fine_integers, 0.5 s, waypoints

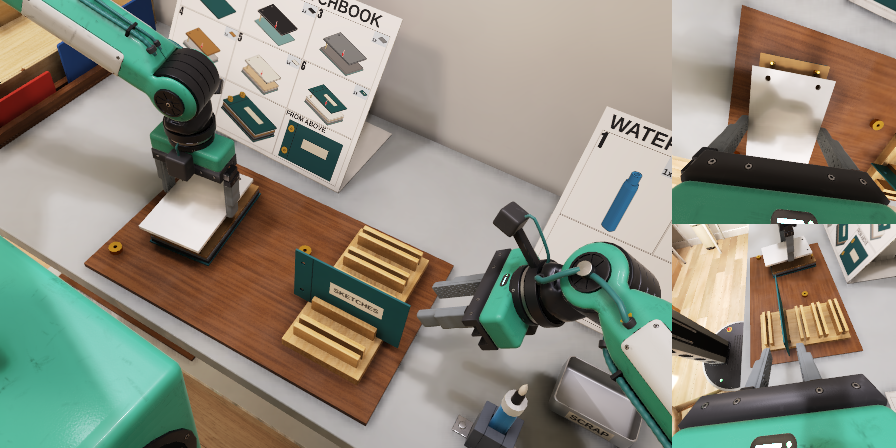R 470 -222 160, -6 70 -71, 100 8 -1, 36. L 487 179 72, 0 1 -100, 18 -98 -1, 100. Base. Camera 44 -311 771, 57 32 -76, 56 -83 7
47007,-22235,16038,-16793,-18158,-6889,3643,48707,17912,7151,-31231,-2804,-87,10013,0,0,0

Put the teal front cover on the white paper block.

47004,-21514,15238,-16792,-18155,-6881,3643,49594,18027,6951,-31265,-2801,-120,9027,11,-12,-5
